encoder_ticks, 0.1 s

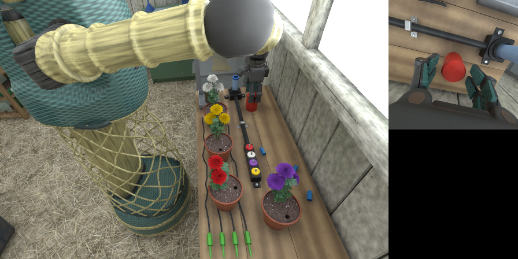R joints 104 9 62 103 99 62 -103, 625 162 82, 0 1 -100, -20 98 1, 70. Torso joints 692. Camera 610 -649 657, -23 67 -70, 97 24 -9
3232,2147,2758,3218,3175,2754,873,70,692

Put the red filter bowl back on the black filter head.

3215,2140,2745,3211,3159,2741,878,70,692
